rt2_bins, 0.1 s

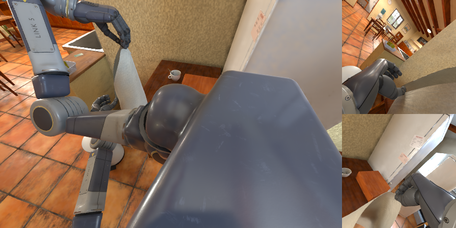R 336 -485 445, -31 -20 -93, -79 -49 37, 0, tips 14 42 124, 17 56 126, 4 53 126, -12 48 122, -27 50 109. L 448 -434 203, -3 -99 -10, -100 3 1, 33, tips 15 -23 125, 21 -71 125, 4 -71 125, -12 -71 122, -28 -73 109. Camera 55 -77 620, 17 -62 -76, -96 -27 0

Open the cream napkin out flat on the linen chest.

0 128 128 128 128 128 128 255 128 128 128 128 128 128 128 128 128 128 128 128 128 128 128 128 123 128 128 128 128 167 128 128 128 128 128 128 128 128 128 128 128 128 128 128 128
